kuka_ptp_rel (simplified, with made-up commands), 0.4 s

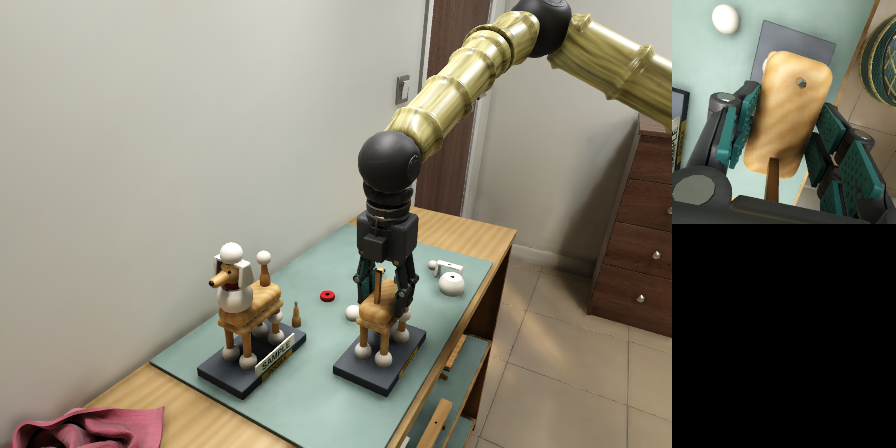R joints 121 29 52 98 115 72 173, 761 -125 139, -4 -8 -100, -88 47 0, 51. Torso joints 577. Camera 817 497 549, 4 -91 -42, -100 -5 2

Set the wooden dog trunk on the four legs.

PTP_REL {A1 0.31, A2 0.08, A3 0.04, A4 0.15, A5 0.06, A6 0.08, A7 0.14}
GRIP(65.7)
